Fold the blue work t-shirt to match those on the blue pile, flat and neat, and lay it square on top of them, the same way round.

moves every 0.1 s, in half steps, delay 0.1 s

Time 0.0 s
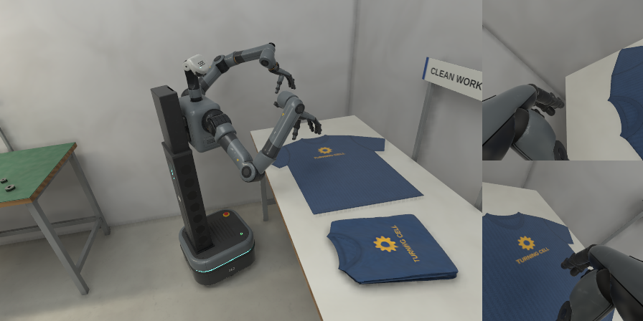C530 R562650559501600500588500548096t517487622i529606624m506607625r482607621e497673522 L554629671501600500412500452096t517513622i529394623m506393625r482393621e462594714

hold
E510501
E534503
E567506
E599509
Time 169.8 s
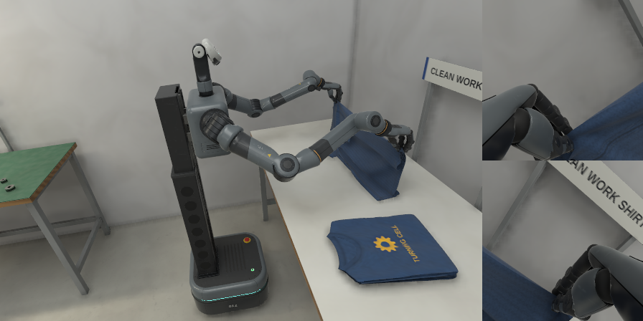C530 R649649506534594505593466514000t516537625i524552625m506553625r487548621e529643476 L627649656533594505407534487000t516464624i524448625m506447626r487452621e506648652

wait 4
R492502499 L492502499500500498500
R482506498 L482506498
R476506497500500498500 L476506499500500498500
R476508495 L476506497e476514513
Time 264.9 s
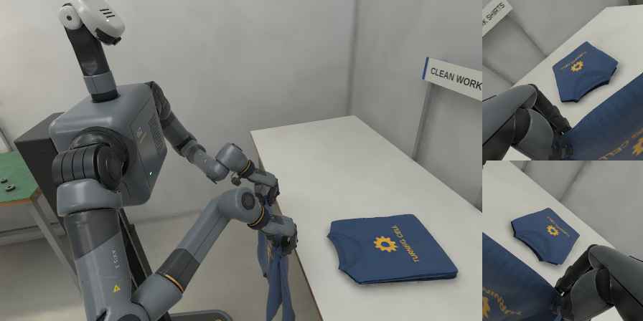C530 R516659397500600501599500513002t519534624i524553626m506552624r487548621e435621323 L510659449501600500401501487005t513468624i524448626m506446625r487450622e430628516

R500548502 L500550500
R500550502 L502550502
R502550500 L502548502
R502548500 L502548500
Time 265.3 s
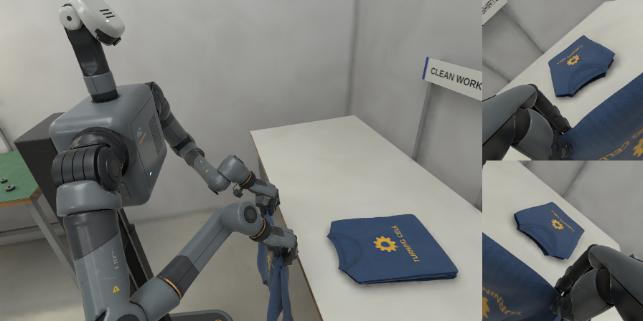C530 R516670397500600501599500513002t519534624i524553626m506552624r487548621e433623325 L510670449501600500401501487005t513468624i524448626m506446625r487450622e428628517

R504548502e502504506 L504548500
R506548500 L504548500
R506546500 L504546500e502502496
R506544502 L506544500e506502496
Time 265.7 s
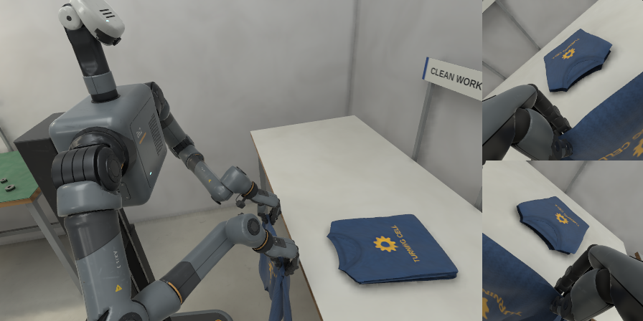C530 R518681397500600501599500513002t519534624i524553626m506552624r487548621e432625327 L511681449501600500401501487005t513468624i524448626m506446625r487450622e427629515

R508542502500500500500 L510542502e504502492
R514544503 L514542503e506504488
R518544503 L518542503e510504488
R522538503 L522538503
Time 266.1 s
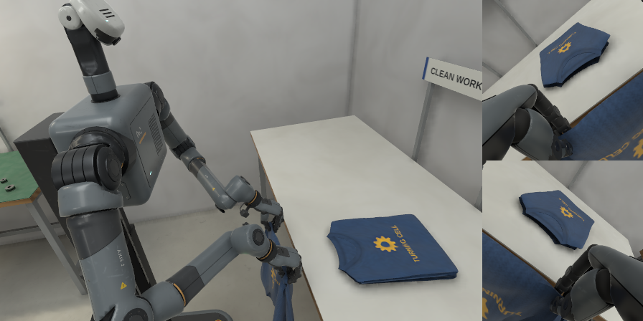C530 R520691397500600501599500513002t519534624i524553626m506552624r487548621e433627330 L513691449501600500401501487005t513468624i524448626m506446625r487450622e428630514

R526530503 L526532503
R528522505 L528524503
R532516505 L532516503
R536510505 L534510505
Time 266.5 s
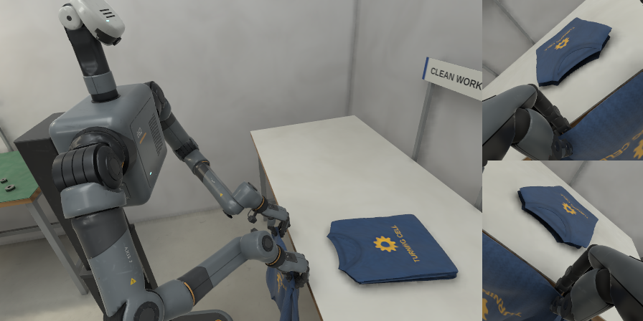C530 R526698398500600501599500513002t519534624i524553626m506552624r487547621e437629334 L519697450501600500401501487005t513468624i524448626m506446625r487450622e432631511

R538508504 L536508505
R536506503 L536504505
R534502503 L534502503
R532500505 L532500503
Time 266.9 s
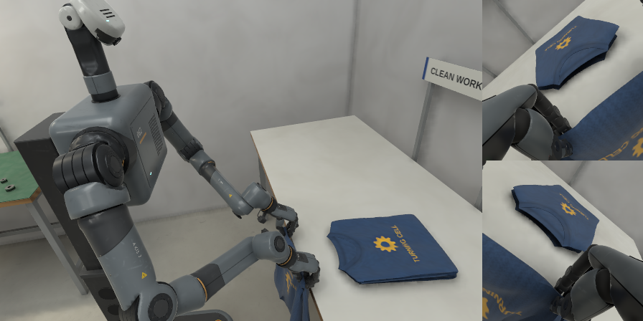C530 R534700399500600501599500513002t519534624i524553626m506552624r487547621e443629338 L527699451501600500401501487005t513468624i524448626m506446625r487450622e437631508

R530498505 L530500505
R528498503 L528498505e524494497
R526498503 L526498503
R524498503 L524498503
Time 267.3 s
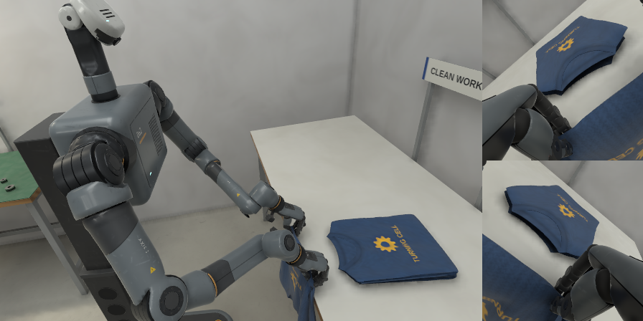C530 R541699400500600501599500513002t519534624i524553626m506552624r487547621e448629342 L534699452501600500401501487005t513468624i524448626m506446625r487450622e442630507

R520500503 L522498503
R512500502 L514500503
L504500500
R500498500
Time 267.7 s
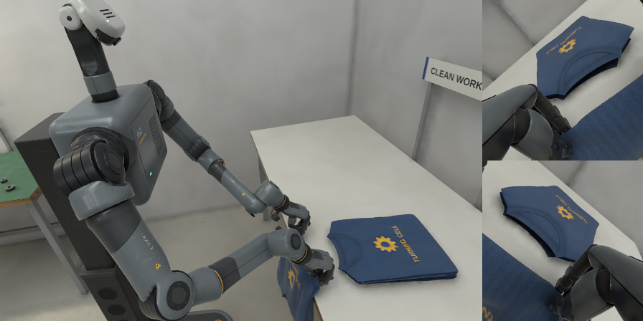C530 R544699401500600501599500513002t518534624i524553626m506552624r487547621e451628344 L538699452501600500401501487005t513468624i524448626m506446625r487450622e445629505

hold
hold
hold
hold
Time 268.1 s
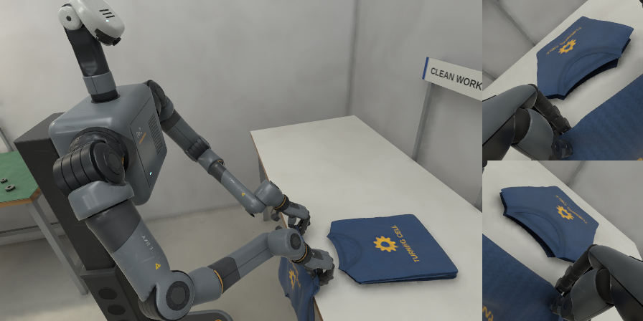C530 R544699401500600501599500513002t518534624i524553626m506552624r487547621e451628344 L537699452501600500401501487005t513468624i524448626m506446625r487450622e445629505

hold
hold
hold
hold
